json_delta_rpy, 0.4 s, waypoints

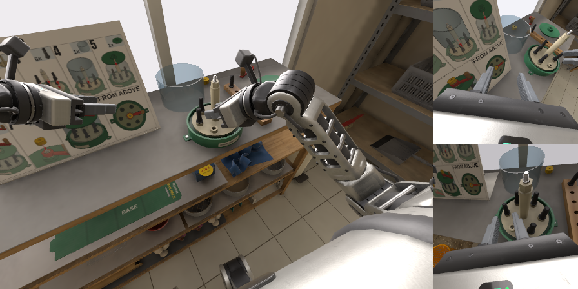R 454 -167 119, 73 34 -59, 42 -91 0, 29. L 532 83 156, 52 -63 -57, -77 -64 0, 52. Base. Head -23 49. Camera 112 -30 415, 60 -25 -76, -39 -92 0

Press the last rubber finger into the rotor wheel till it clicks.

{"right": {"position": {"x": 11.4, "y": -78.6, "z": 13.9}, "rotation": {"roll": -0.3, "pitch": 0.4, "yaw": -5.1}}, "left": {"position": {"x": 0.3, "y": -0.4, "z": -0.3}, "rotation": {"roll": 0.1, "pitch": 0.0, "yaw": 0.0}}, "base": {"forward": -0.2, "left": 0.0, "turn_left": 0.0}}
